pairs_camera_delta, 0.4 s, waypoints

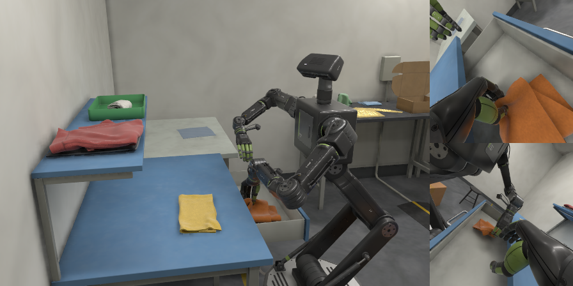R 171 83 1939, 7 100 -3, 12 -4 -99, 56, tips 15 11 124, 21 83 125, 4 83 125, -13 83 121, -28 86 109. L 176 277 1766, -7 99 14, 13 15 -98, 7, tips 17 -39 123, 21 -62 125, 4 -61 125, -13 -56 121, -27 -58 109. Base. Camera 1574, -1 -95 -31

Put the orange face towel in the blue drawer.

R: position x=+0 y=+0 z=+0 grip=+1 thumb thumb_x=+0 thumb_y=+0 thumb_z=+0 index index_x=+0 index_y=+0 index_z=+0 middle middle_x=+0 middle_y=+0 middle_z=+0 ring ring_x=+0 ring_y=+0 ring_z=+0 little little_x=+0 little_y=-1 little_z=+0 | L: position x=+11 y=-18 z=-19 rotation rx=-5.5 ry=+2.4 rz=-1.4 grip=-7 thumb thumb_x=+0 thumb_y=-10 thumb_z=-3 index index_x=+0 index_y=+8 index_z=-3 middle middle_x=+0 middle_y=+3 middle_z=-1 ring ring_x=+0 ring_y=+0 ring_z=+0 little little_x=+0 little_y=-1 little_z=+0 | base forward=+0 left=+0 turn_left=+0.0
